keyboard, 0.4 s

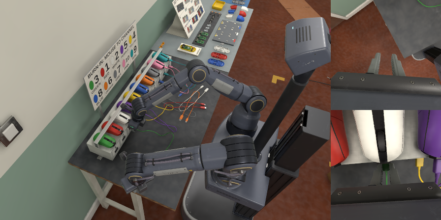R -145 1143 757, -19 98 9, 39 -1 92, 15. L -86 950 353, -4 100 7, 85 0 52, 25. Base. Camera 1187, 2 79 61, 100 -2 0

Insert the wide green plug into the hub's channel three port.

R> x15
